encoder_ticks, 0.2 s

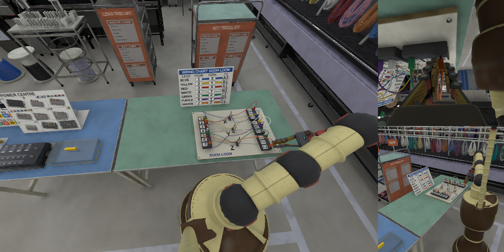R joints 74 63 -3 79 26 93 19, 289 -465 78, 23 81 -54, -96 27 0, 12. Torso joints 277. Base. Head -13 57. Camera 41 167 896, 53 -11 -84, -22 -98 0
2893,2769,2018,2951,2347,3101,2267,12,277,0,0,2048,1905,2699

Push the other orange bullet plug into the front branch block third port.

2892,2770,2020,2953,2347,3095,2267,0,277,0,0,2048,1905,2699
